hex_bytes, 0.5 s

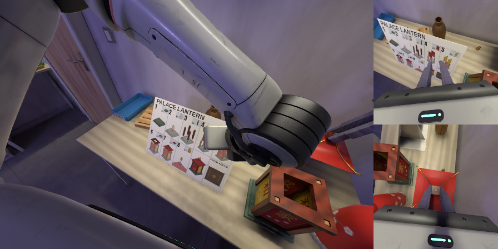R 516 337 280, -31 93 19, 52 0 86, 25. L 100 312 240, 0 82 58, 100 0 1, 24. Base. Camera 586, 0 71 71, 100 0 0

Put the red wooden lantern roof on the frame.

A442E96E780B7F87B7FFB800800800800800800CFD800800800
